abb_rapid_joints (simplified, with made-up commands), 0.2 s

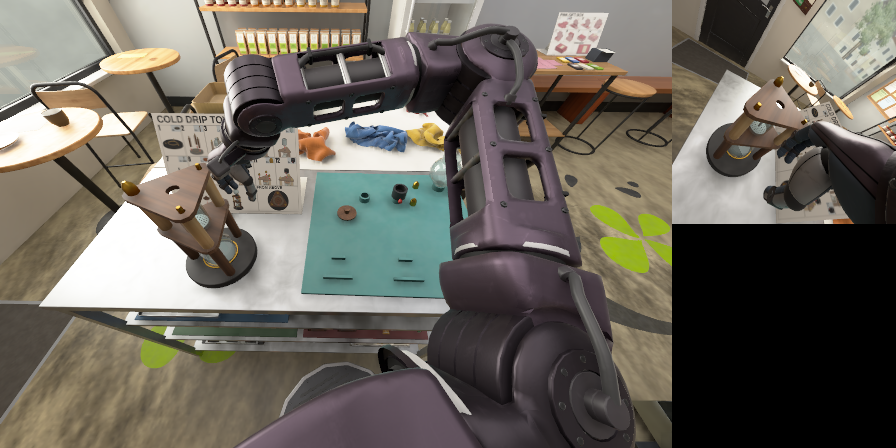R joints 114 38 -98 118 80 -63 53, 471 -15 1108, 0 -1 -100, 84 54 0, 37, tips 12 15 104, 20 64 105, 5 65 105, -8 34 56, -18 33 50. Torso joints 680. Base. Head -28 52. Camera 122 -29 1395, 55 -29 -78, -46 -89 1
MoveAbsJ [113.6,38.3,-98.4,118.1,80.0,-62.8,53.1], v10, fine, tool0;
g_MoveTo 37.2;
Set_thumb [12.3,14.7,104.4];
Set_index [20.0,64.4,105.4];
Set_middle [4.9,64.6,105.2];
Set_ring [-8.4,33.5,55.6];
Set_little [-17.9,32.9,49.9];
Set_torso [680.5];
Set_base [0.0,0.0,0.0];
Set_head [-27.5,51.6];

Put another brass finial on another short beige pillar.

MoveAbsJ [113.5,38.2,-98.4,117.9,80.0,-62.7,53.0], v200, fine, tool0;
Set_thumb [12.4,14.4,104.4];
Set_index [20.0,65.0,105.3];
Set_middle [4.9,64.9,105.2];
Set_ring [-8.5,33.5,55.6];
Set_little [-17.3,32.9,49.1];
Set_base [-24.9,-40.9,4.8];
